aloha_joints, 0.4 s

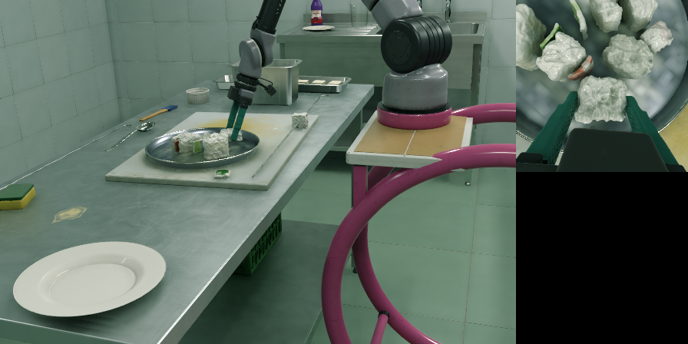R joints 34 43 22 120 17 8 -75, 751 -172 915, 29 21 -93, 59 -81 0, 60. Camera 47 1457 1436, 34 -88 -34, -94 -34 -5
[0.585, 0.748, 0.385, 2.102, 0.297, 0.139, -1.314, 0.75]

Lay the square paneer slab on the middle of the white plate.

[0.574, 0.614, 0.373, 2.108, 0.263, 0.280, -1.305, 0.69]
